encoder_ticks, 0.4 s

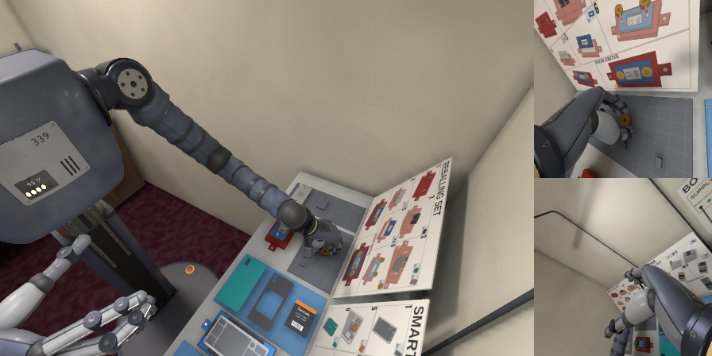R joints 20 41 -18 141 -126 43 -78, 431 -47 470, 3 100 0, 100 -3 -9, 96, tips 15 -12 123, 21 106 124, 4 106 125, -13 107 122, -28 104 102. L joints 15 26 -17 83 -3 -71 60, 562 369 15, 1 0 -100, -73 -68 0, 23, tips 15 -26 124, 23 -64 126, 6 -65 125, -10 -40 66, -21 -39 60. Torso joints 807. Camera 669 -42 739, -43 57 -70, 82 56 -5
2280,2513,1844,3649,614,2539,1156,96,15,-12,123,21,106,124,4,106,125,-13,107,122,-28,104,102,2224,2343,1853,2991,2016,1245,2732,23,15,-26,124,23,-64,126,6,-65,125,-10,-40,66,-21,-39,60,807

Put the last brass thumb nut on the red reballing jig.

2280,2513,1844,3649,614,2539,1156,96,15,-12,123,21,106,124,4,106,125,-13,107,122,-28,104,102,2224,2343,1853,2991,2016,1245,2732,6,16,-33,123,24,-58,125,6,-61,125,-10,-40,65,-21,-39,59,807
